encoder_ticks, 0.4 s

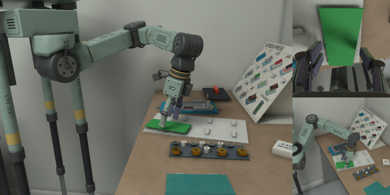R joints -88 103 89 119 68 96 138, 537 185 41, -26 -6 -96, 21 -98 0, 75. Torso joints 605. Base. Camera 953 -424 339, -61 74 -29, 78 63 -4
1043,3222,3062,3399,2817,3135,3617,75,605,0,0,2048

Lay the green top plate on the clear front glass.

1043,3213,3077,3403,2832,3126,3616,75,605,0,0,2048
